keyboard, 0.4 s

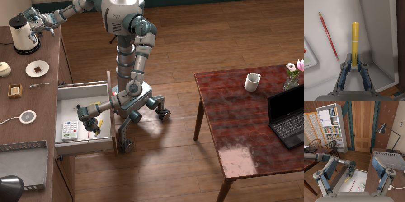R -572 1211 1396, 50 7 -86, -87 3 -50, 96. L -330 1754 1161, 20 97 13, 96 -17 -22, 15. Base. Camera 1834, 1 78 62, 100 -1 0

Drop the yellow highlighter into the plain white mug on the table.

L> a8 r88 w16 x15
